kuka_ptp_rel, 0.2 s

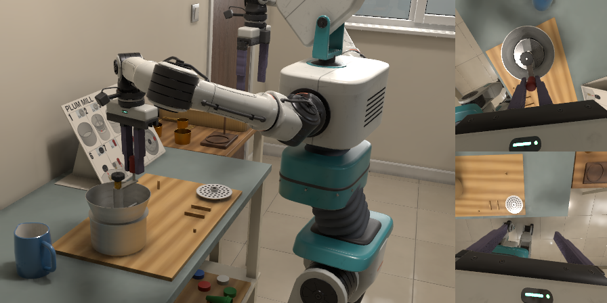R joints 134 38 -97 109 129 -98 72, 345 -140 356, 0 0 -100, 0 -100 0, 128. L joints 127 57 -123 104 -70 85 125, 439 310 203, -2 -2 -100, 100 -8 -2, 24. Torso joints 379. Base. Camera -384 1357 738, 44 -83 -34, -87 -49 5

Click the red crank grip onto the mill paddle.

R: PTP_REL {A1 -0.04, A2 -0.11, A3 -0.02, A4 -0.12, A5 -0.01, A6 -0.01, A7 -0.02}
L: PTP_REL {A1 -0.66, A2 0.07, A3 -0.19, A4 0.13, A5 -0.47, A6 -0.69, A7 0.03}
L: GRIP(1.0)
